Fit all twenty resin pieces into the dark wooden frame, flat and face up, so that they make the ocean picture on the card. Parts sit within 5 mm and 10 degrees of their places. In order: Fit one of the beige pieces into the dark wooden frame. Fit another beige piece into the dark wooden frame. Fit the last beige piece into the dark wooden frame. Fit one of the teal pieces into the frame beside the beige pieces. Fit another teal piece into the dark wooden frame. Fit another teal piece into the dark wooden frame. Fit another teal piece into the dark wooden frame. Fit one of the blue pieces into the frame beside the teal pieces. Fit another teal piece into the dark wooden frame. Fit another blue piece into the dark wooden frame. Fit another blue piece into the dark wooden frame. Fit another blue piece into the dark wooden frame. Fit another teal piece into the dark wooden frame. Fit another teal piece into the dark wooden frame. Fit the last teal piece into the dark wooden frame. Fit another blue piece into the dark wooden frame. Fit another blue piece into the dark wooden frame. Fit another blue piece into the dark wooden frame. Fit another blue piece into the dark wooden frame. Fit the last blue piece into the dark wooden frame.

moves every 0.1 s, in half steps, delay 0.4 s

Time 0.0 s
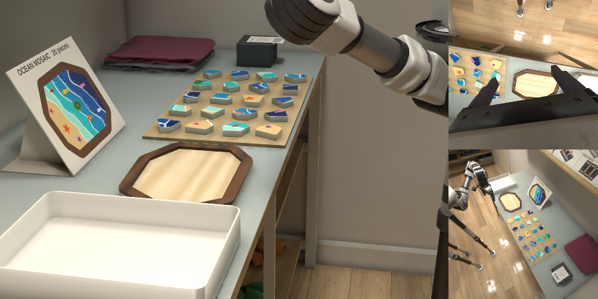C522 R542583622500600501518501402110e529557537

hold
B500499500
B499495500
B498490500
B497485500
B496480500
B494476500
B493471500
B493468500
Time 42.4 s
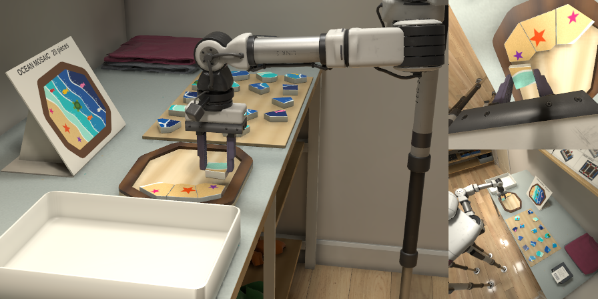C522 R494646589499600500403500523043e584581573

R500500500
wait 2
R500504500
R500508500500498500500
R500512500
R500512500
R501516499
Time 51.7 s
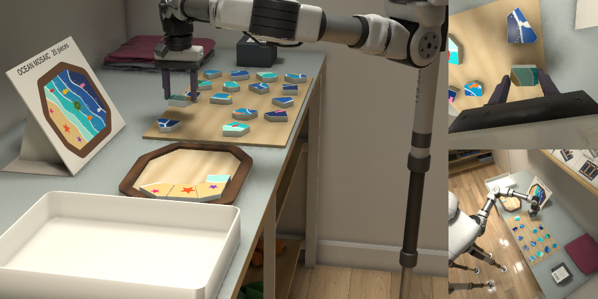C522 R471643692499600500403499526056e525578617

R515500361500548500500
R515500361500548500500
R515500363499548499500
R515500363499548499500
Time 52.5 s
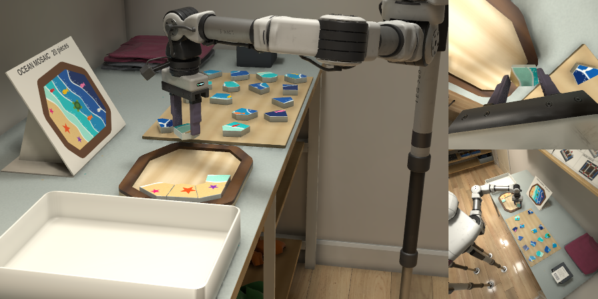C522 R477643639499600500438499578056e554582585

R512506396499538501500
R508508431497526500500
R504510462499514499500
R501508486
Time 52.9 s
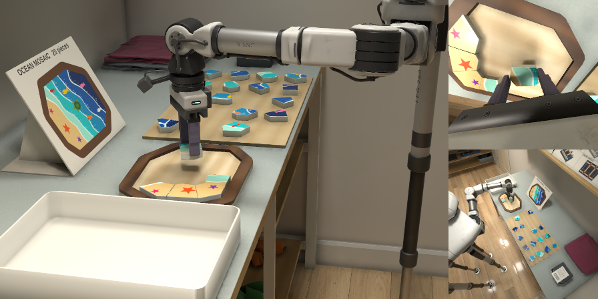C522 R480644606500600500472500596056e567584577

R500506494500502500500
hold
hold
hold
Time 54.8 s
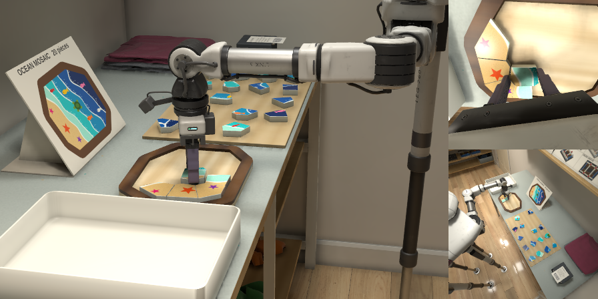C522 R482650590499600500491500600056e572589575

R501500499500500500510
R501500499500500500506
hold
hold
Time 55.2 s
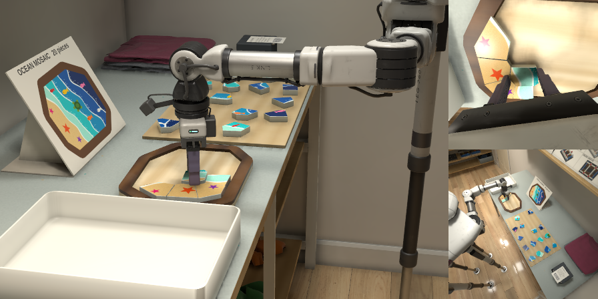C522 R482650590499600500491500600056e572590574

hold
hold
hold
hold
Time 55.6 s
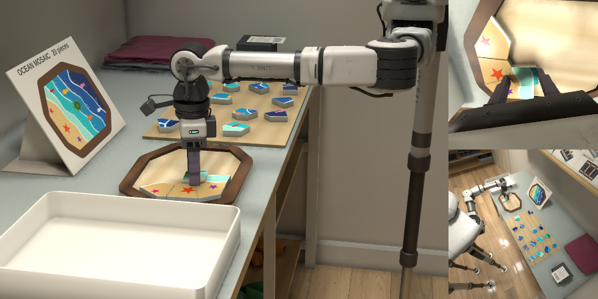C522 R482650589499600500491500600063e573590574

R500488500
R501474501
R502468509
R506472522500500500513
R513482550500502500500
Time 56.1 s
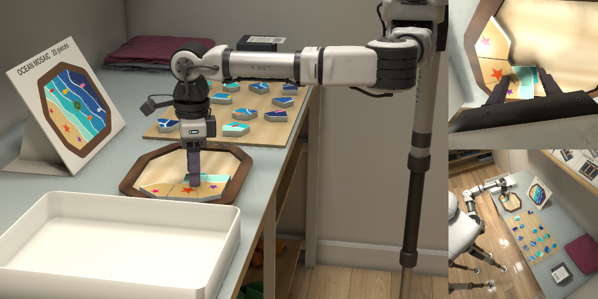C522 R482650589499600500491500600062e573590574

R519490582500504500500
R526496608500506500500
R531500622499508499500
R532502629499508499500
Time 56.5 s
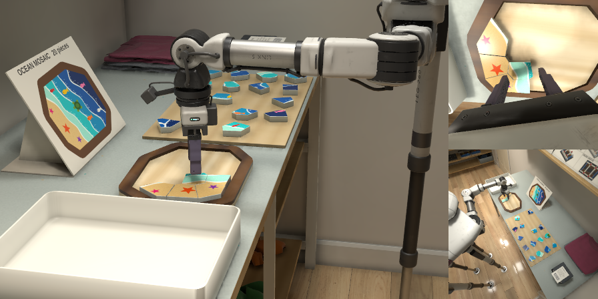C522 R483644592499600500491500600062e573587574

R531500631501508499500
R531500631501506499500
R532500629501506499500
R532500629500508500500e445496528
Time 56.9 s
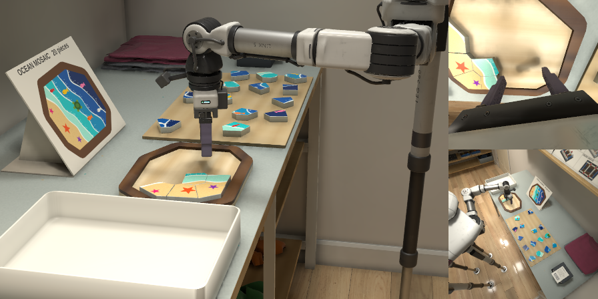C522 R488644612499600500495500600075e572585575

R532500629500508500500
R531500631501508499500
R531500631501506499500
R532500632501506501500
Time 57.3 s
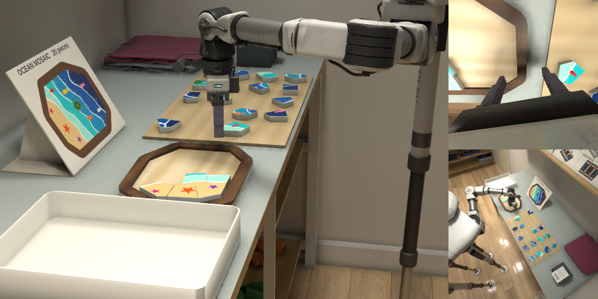C522 R496644642500600500501500600075e564582579

R533500631501508501500
R532500629501508499500
R532502629501508499500e421498592
R531500631500506500500e423502600
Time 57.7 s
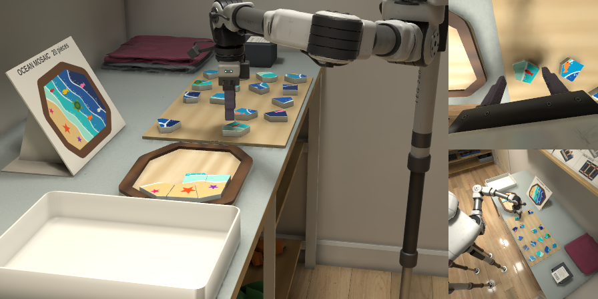C522 R502644669500600500506500600075e549580588

R531500631500506500500e431496606
R531500631500508500500e439492615
R532500629503508500500e449498617
R532500629503508500500e458502621
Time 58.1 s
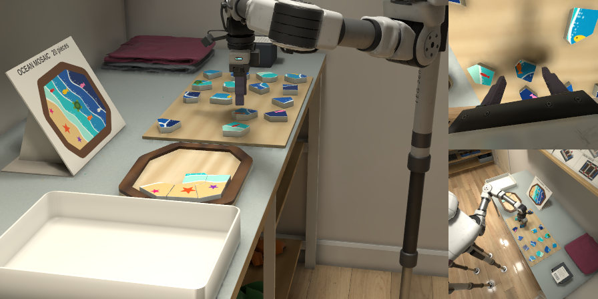C522 R509644693500600500511500599075e533578605

R532500629501506499500e466504627
R532498629500506500500e475504632
R533500631501508501500
R533500631503508500500
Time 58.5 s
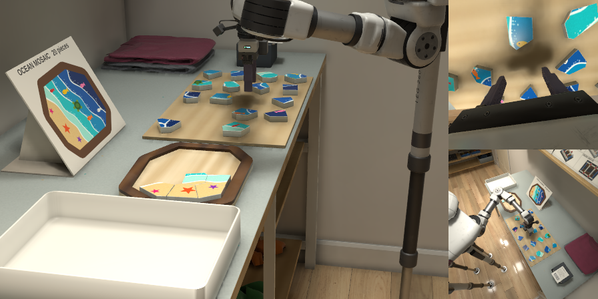C522 R516644723500600500516500599075e520577629

R531502628503508500500
R527508615
R523514598500506500500
R514516567
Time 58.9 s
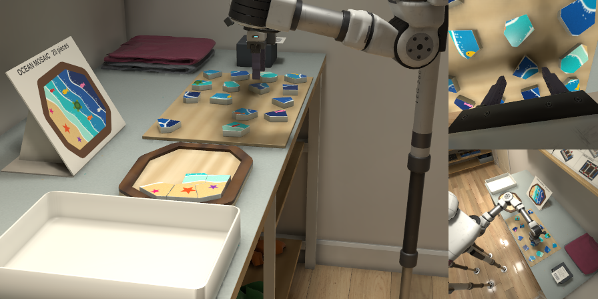C522 R523644750500600500521500598075e514578656

R508516539
R501516513
R500512503
hold
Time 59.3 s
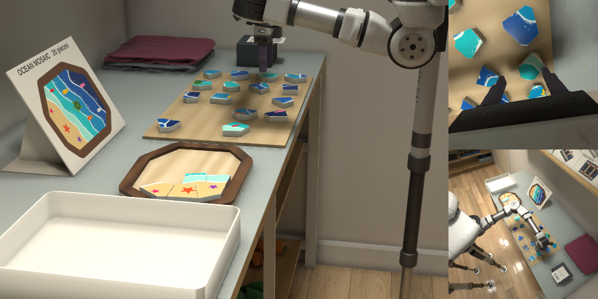C522 R529645771500600500525500597075e516580680

hold
hold
hold
hold
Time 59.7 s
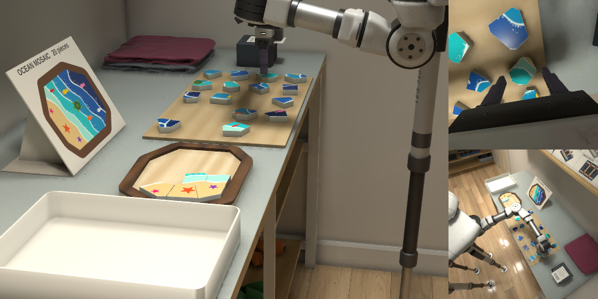C522 R530649776500600500526500597075e517582686

R499504499
R499510499
R499514499
R500516500501502501500
R500514500
R500510500
R500506500
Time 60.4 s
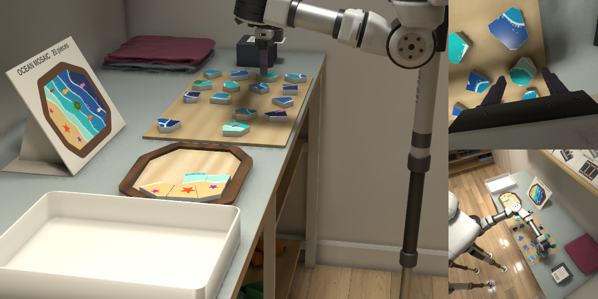C522 R530649775500600500526500597075e517583685

R500504500
hold
R500500500500500500479
R500500500
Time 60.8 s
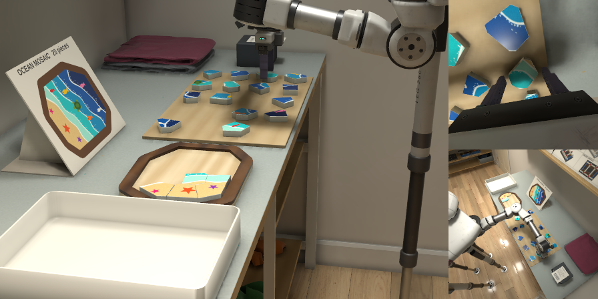C522 R530652775500600501527500596075e517584685

hold
hold
hold
hold
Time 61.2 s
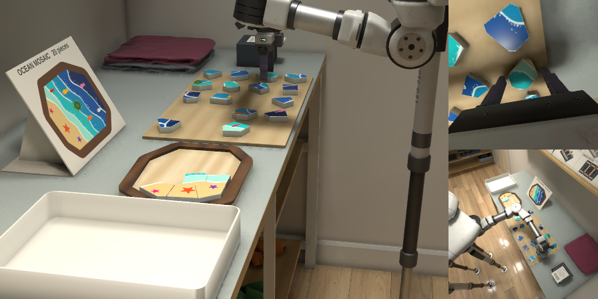C522 R530653775500600501526500596075e517584685

R500500500500500500493
R500500500500500500504
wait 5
R500488500
R500476500
R500468500
R499468499
R496470490500496500500
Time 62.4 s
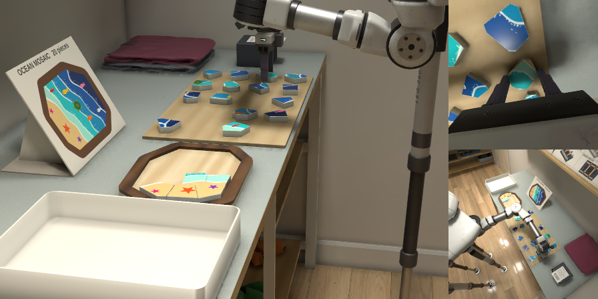C522 R530653775500600501526500596059e517584685

R493476477500490500500
R485484450500480500500
R476492422500468500500
R466496396499456499500
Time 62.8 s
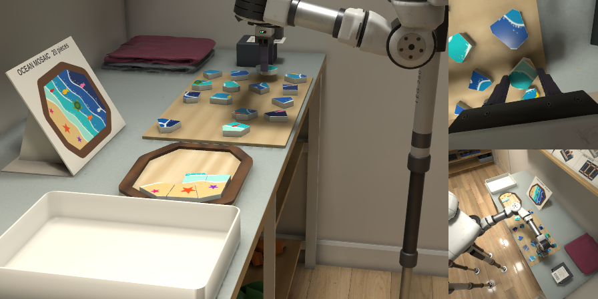C522 R530646775500600501526499596059e517581685

R462500379499450499500
R461500372499446499500e500488371
R461500372500446500500
R459500373499446499500
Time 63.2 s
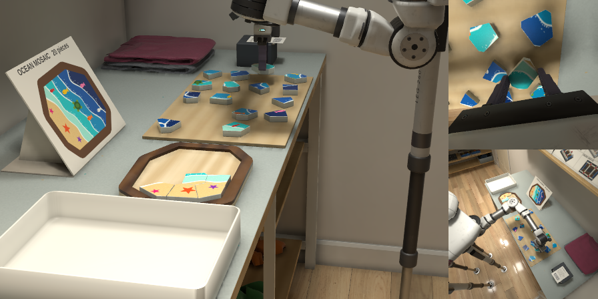C522 R526643763499600501509499600059e516578675

R458500371499446499500
R459500370499448499500
R461500372497448500500
R461500372497446500500
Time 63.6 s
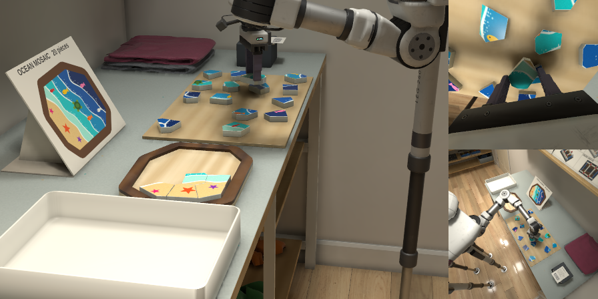C522 R518643740500600501475499597059e516575649

R461502372499446501500e558494400
R459500373500448500500e562500404
R459500373500448500500e566498415
R459500373499446499500e567496425
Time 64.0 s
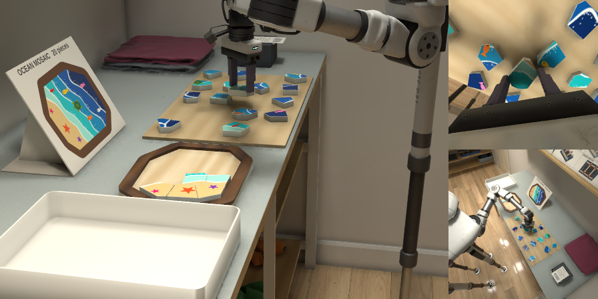C522 R509643710500600500437500578059e524572624

R461500372499446499500
R461500372500448500500
R459500373499448501500
R461500374499446501500
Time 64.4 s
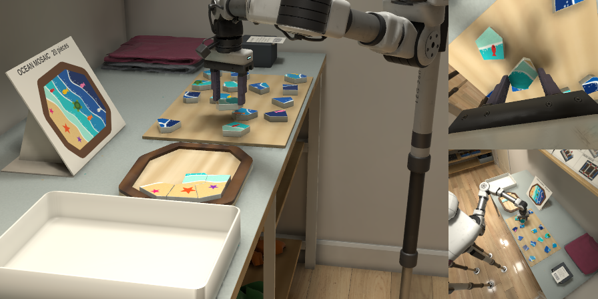C522 R501643687500600501415499553059e537571604

R461498374499446499500
R459498373500446500500
R459500373499448501500
R461500372499448501500e530510479
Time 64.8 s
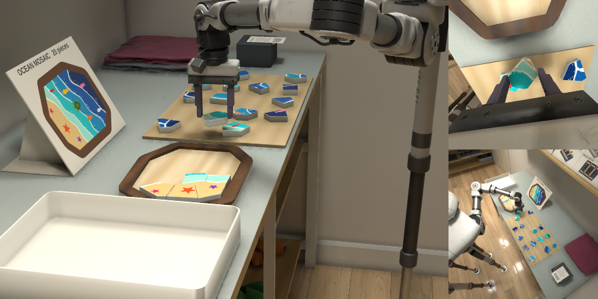C522 R491643657500600500401500512059e550570591

R459500373500448500500
R459500373500446500500
R461500374499448501500
R464502387499452501500
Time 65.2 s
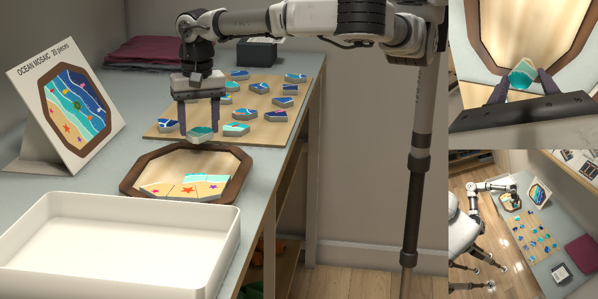C522 R483643631500600500404500474059e560570585

R470508406499460501500
R480510438499474499500
R488510465500486500500
R494506487499494501500
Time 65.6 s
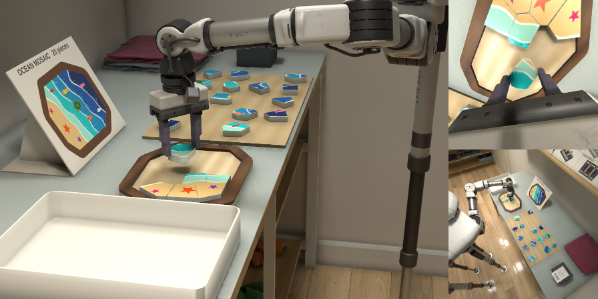C522 R475644605500600500420500440059e563573582

R497506497
hold
hold
hold
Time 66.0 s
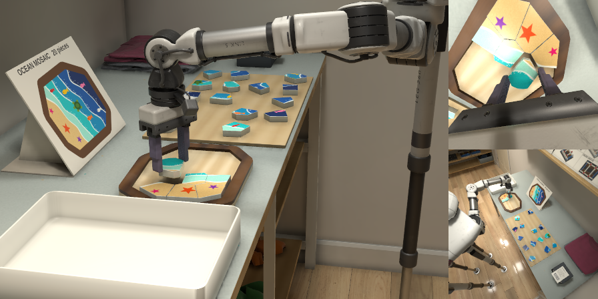C522 R471646593500600500432500427059e561575583

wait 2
R501502499
R503504500
R503504500
R500504500
R500508500
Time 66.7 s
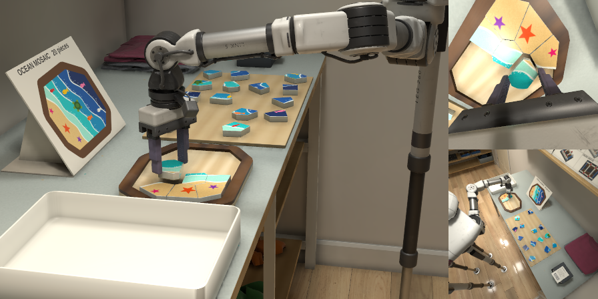C522 R470646593500600500432499427059e561576583

R500512500
R500514500
R500512500
R501508499
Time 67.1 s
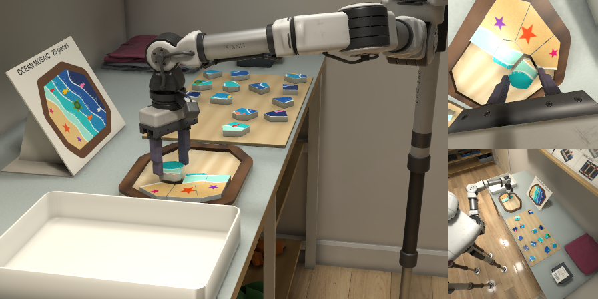C522 R471647593500600500432499427059e561576582

R502506496
hold
R502502496
hold
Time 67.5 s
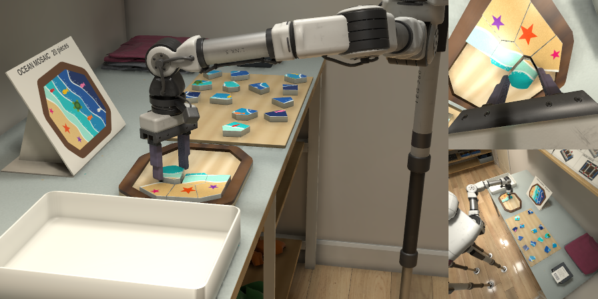C522 R471650593500600500432499427059e561577582

R501500499500500500510
R500500500500500500506
hold
hold
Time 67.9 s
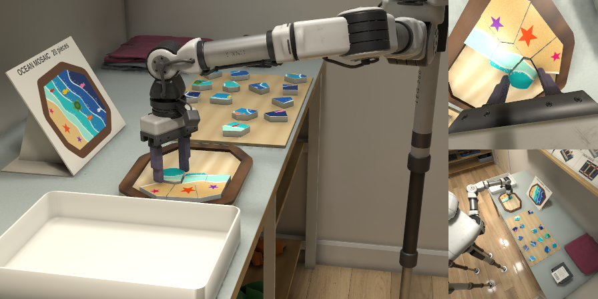C522 R471650592500600500432499427059e561578582

hold
hold
hold
hold
R500488500
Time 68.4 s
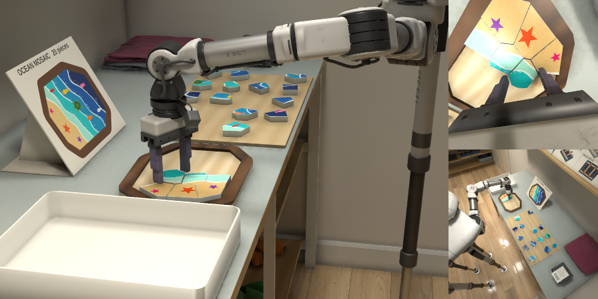C522 R471651592500600500432499427063e561578582

R500476503
R502468509500504500500
R506472522500508500503
R510480550500520500500
R515490583500534500500
R520496610500544500500
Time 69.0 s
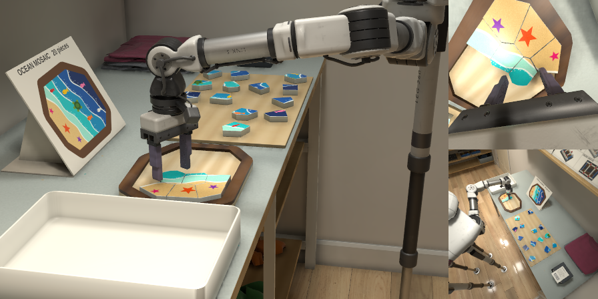C522 R471649592500600500432499427065e561576582

R524500623499550499500e487496509
R525500630500552497500
R523500632501554499500
R525500630501554499500
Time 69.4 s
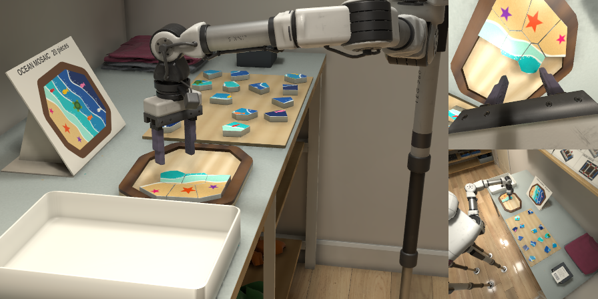C522 R473644602499600500423499437065e562573583

R525500630500552500500
R525500630500552500500
R525500633501554499500
R525500633501554499500
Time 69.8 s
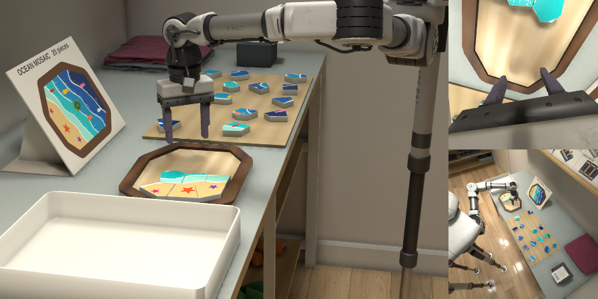C522 R478644628500600499405500469068e558572585

R525502630501552499500
R525500630500552500500e437512556
R525500630501552501500e435514566
R523500632503552500500
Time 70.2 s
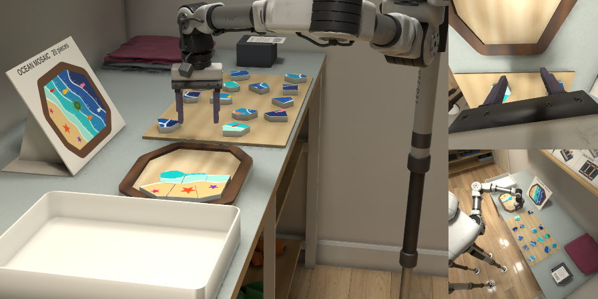C522 R484644656500600499400500507068e548571593

R523500632501552499500
R523500632500554500500
R525500630500554500500
R526500632501552499500
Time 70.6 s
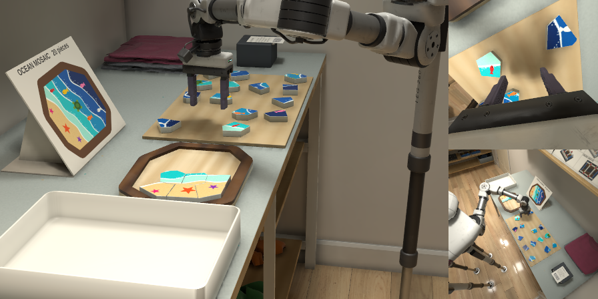C522 R489644679500600499408500539068e535572605

R526498632503552500500
R525500630501552501500
R524502629501552501500
R521508617500548500500
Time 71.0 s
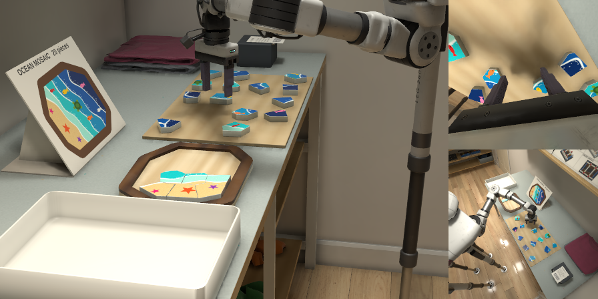C522 R495644710500600500433500574068e523574624

R518514599500540500500
R513518566501526501500
R506518537503514500500
R502514514503506500500
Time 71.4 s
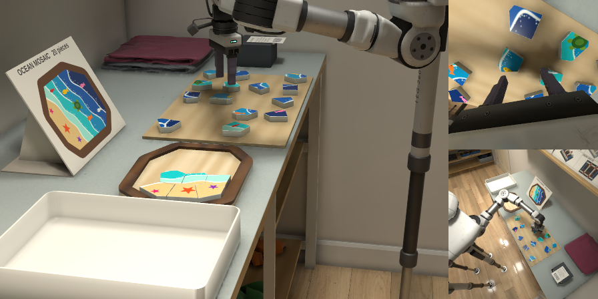C522 R500644737500600500465500594068e515577648

R501510504
hold
R499502499
hold
